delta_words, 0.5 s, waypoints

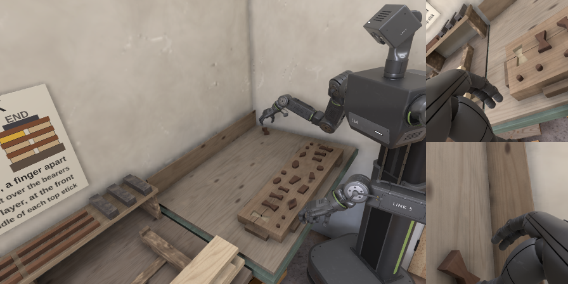R 274 723 1534, 0 90 44, -100 0 -1, 50, tips 12 8 105, 20 71 105, 5 71 105, -8 33 56, -18 33 50. L 265 682 629, -4 100 2, 94 5 -33, 50, tips 13 -8 104, 20 -70 105, 6 -71 106, -8 -34 55, -18 -33 50. Base. Camera 837, -5 47 88, 99 11 0

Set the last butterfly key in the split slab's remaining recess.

R left 2 down 17 away 14 tipnear 1 ccw 1 tipleft 1 close 9t500504500i500495500m500495500r500500500l500500500 L right 0 cw 1 open 1t499499500i500500500m500501500r500500500l500500500 B500500500
